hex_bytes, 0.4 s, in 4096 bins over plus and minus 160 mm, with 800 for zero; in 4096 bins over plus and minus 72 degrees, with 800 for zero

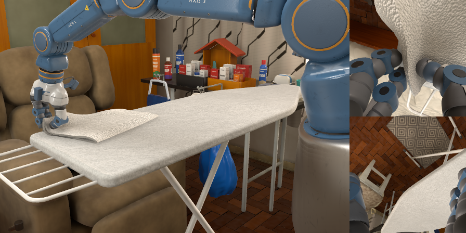R 399 87 934, 0 100 0, -100 0 0, 115, tips 0 -72 116, 15 70 117, -15 70 117. L -341 266 899, -21 97 14, 84 25 -48, 10, tips 0 21 113, 15 -16 115, -14 -8 120. Camera 1179, 0 28 96, 100 1 0

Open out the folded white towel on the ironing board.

8008008008008008000008008008008008008008008008005FDA1E7AB6BD7CA672FFB800800800800800800800800800
